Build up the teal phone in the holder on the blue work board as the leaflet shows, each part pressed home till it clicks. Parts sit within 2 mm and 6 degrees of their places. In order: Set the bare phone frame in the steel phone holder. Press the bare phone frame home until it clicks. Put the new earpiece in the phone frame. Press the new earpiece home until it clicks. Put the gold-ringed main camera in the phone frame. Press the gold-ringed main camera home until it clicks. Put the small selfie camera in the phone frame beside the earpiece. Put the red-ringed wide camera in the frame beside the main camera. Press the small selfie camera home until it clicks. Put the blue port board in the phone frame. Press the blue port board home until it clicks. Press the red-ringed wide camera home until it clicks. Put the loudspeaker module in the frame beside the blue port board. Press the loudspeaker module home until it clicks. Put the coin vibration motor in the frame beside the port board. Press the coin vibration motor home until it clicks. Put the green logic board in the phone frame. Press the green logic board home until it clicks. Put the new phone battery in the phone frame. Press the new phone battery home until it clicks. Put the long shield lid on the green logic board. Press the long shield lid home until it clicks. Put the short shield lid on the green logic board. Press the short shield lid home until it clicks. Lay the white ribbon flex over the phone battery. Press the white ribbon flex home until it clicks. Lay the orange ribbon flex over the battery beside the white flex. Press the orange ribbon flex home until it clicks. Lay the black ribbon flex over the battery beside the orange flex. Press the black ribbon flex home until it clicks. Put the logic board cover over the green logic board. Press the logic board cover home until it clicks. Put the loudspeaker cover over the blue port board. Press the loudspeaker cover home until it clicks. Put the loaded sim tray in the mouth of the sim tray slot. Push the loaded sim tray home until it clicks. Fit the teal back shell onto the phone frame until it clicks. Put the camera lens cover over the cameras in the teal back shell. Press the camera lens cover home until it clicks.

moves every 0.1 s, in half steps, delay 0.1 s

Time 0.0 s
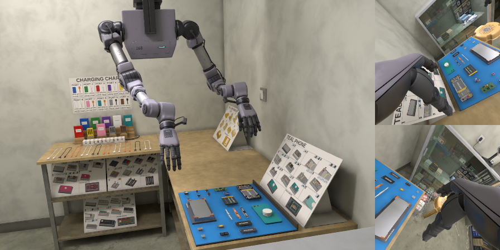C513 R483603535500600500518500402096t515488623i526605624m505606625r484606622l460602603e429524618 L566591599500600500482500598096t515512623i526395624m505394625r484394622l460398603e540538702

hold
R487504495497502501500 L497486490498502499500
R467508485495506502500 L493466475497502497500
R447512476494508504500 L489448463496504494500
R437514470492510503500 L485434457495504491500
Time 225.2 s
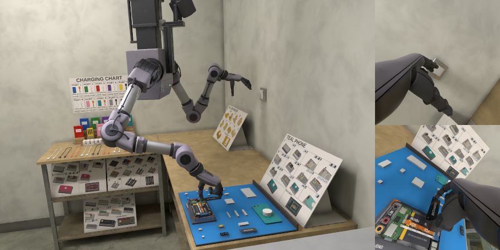C513 R515647542500600500600500509041t515508624i524584626m505544572r489540564l473538557e415573550 L583556723538591518408535516096t515512623i526395624m505394625r484394622l460398603e505591726

R444518548
R458520535
R475518520
R487516512
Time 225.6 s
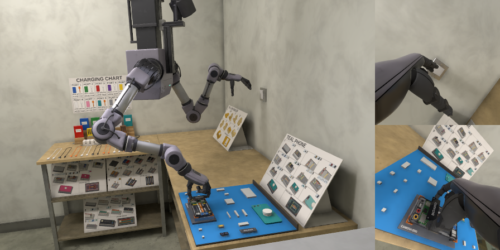C513 R506650551500600500600500509041t515508624i524584626m505544572r489540564l473538557e407573557 L583556723538591518408535516096t515512623i526395624m505394625r484394622l460398603e505591726

R497510503
R498506499
hold
R500502500
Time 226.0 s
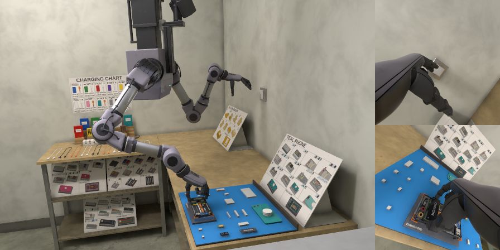C513 R505652551500600500600500509041t515508624i524584626m505544572r489540564l473538557e406574558 L583556723538591518408535516096t515512623i526395624m505394625r484394622l460398603e505591726

hold
hold
hold
R500504500
R500510500500502500500
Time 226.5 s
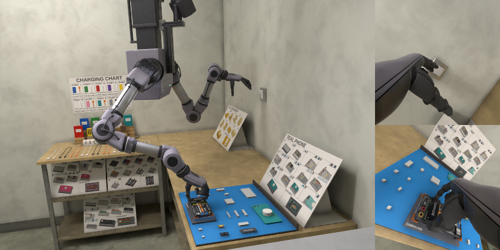C513 R505652551500600500600500509041t515508624i524584626m505544572r489540564l473538557e407574558 L583556723538591518408535516096t515512623i526395624m505394625r484394622l460398603e505591726

R500510500
R500508500
R500506500
R500504500
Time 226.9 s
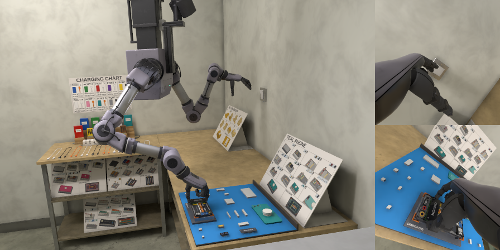C513 R505654551500600500600500508041t515508624i524584626m505544572r489540564l473538557e407576560 L583556723538591518408535516096t515512623i526395624m505394625r484394622l460398603e505591726

R500502500t500501500i500499500
Rt500499500i500501500
hold
Rt500499500i500501500
Rt500498500i500502500
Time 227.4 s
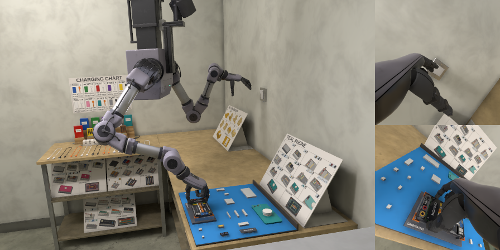C513 R505654551500600500600500508042t515507624i524585626m505544572r489540564l473538557e407576560 L583556723538591518408535516096t515512623i526395624m505394625r484394622l460398603e505591726

Ri500503500
Rt500499500
R500498500i500502500
R500488500
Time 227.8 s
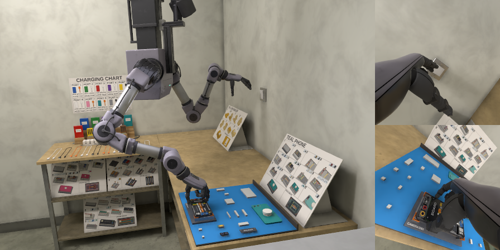C513 R505654551500600500600500508045t515506624i524588626m505544572r489540564l473538557e407576560 L583556723538591518408535516096t515512623i526395624m505394625r484394622l460398603e505591726

R502478501m500500501r500500501l500500501
R518476503t500499500m500500502
R536482506500498500500r500500502l500500502
R548490509
